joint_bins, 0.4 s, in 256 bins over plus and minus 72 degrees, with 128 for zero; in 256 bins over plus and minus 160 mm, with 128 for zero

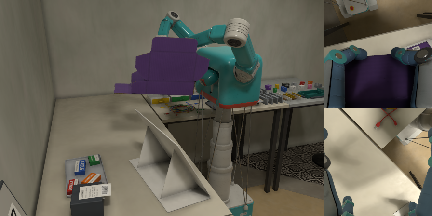R joints 138 70 -123 128 -56 65 152, 332 -229 1114, -2 0 -100, 1 100 0, 126, tips 0 -86 115, 86 0 115, 0 87 114, -77 0 122. L joints 129 67 -105 124 124 -73 11, 336 187 1140, 0 1 -100, -51 86 1, 47, tips 0 34 121, 30 0 121, 0 -26 117, -23 0 119. Torso joints 484. Base. Camera 887 1508 1538, -28 -90 -34, -95 31 -1

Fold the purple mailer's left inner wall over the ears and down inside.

128 128 128 128 128 128 128 255 128 137 134 119 128 133 128 118 134 134 128 129 128 128 128 128 128 128 128 77 128 119 126 120 129 127 128 135 127 141 129 125 128 128 128 128
